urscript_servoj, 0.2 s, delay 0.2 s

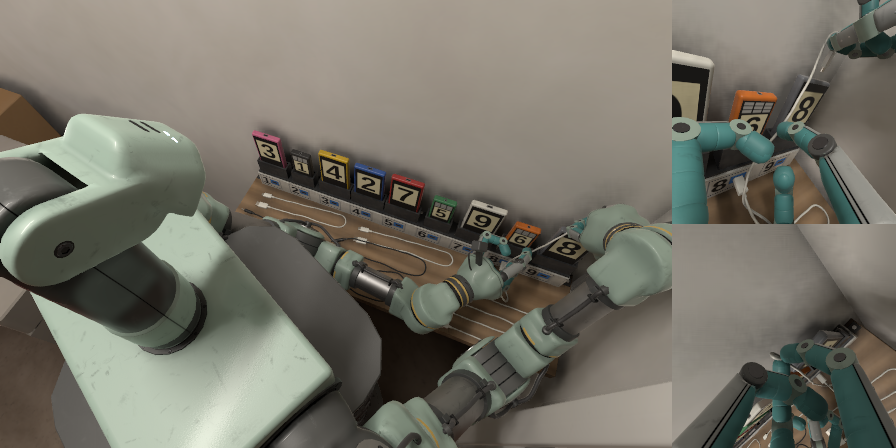R joints 42 6 6 102 71 -132 -155, 639 -215 1052, 62 29 -73, -63 -37 -68, 12, tips 0 28 99, 7 1 140, -8 1 140. L joints 30 -6 -72 81 -38 -71 -115, 558 -165 954, 97 -22 -4, -10 -59 80, 9, tips 0 0 147, 16 -9 109, -17 -10 108. Torso joints 448. Base. Camera 85 -188 1705, 28 39 -88, 75 -66 -5
servoj([0.7244, 0.0976, 0.1057, 1.7824, 1.2419, -2.3088, -2.7074]) # right
rq_move(233) # right
set_thumb([0.000, 0.028, 0.099]) # right
set_index([0.007, 0.001, 0.140]) # right
set_middle([-0.008, 0.001, 0.140]) # right
servoj([0.5223, -0.1031, -1.2551, 1.4079, -0.6625, -1.2362, -2.0066]) # left
rq_move(238) # left
set_thumb([0.000, 0.000, 0.147]) # left
set_index([0.016, -0.009, 0.109]) # left
set_middle([-0.017, -0.010, 0.108]) # left
set_torso([0.448])
set_base([0.000, 0.000, 0.0000])

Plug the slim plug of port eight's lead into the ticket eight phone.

servoj([0.7499, 0.0897, 0.0887, 1.7258, 1.2258, -2.2668, -2.7475]) # right
rq_move(255) # right
set_thumb([0.000, 0.027, 0.099]) # right
set_index([-0.002, 0.000, 0.135]) # right
set_middle([0.001, 0.001, 0.136]) # right
servoj([0.5283, -0.0997, -1.2365, 1.3966, -0.6600, -1.2424, -2.0024]) # left
set_index([0.016, -0.010, 0.109]) # left
set_base([-0.003, 0.006, -0.0258])
